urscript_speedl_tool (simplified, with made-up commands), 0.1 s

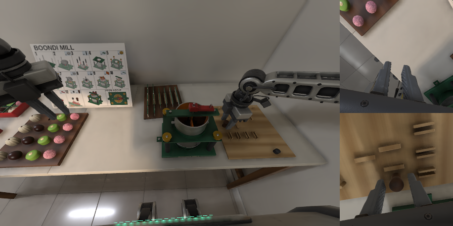R 252 407 300, 0 100 0, 8 0 -100, 40. L -307 233 206, 0 100 1, 79 0 62, 20. Base. Camera 1294, 0 75 66, 100 0 0

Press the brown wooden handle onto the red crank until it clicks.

right: speedl(in_tool([0.000, 0.001, 0.005, 0.00, 0.00, 0.00]), a=5)
right: rq_move(254)
left: speedl(in_tool([0.000, 0.000, 0.000, 0.00, 0.00, 0.00]), a=5)
left: rq_move(208)
set_base([0.000, 0.000, 0.00])
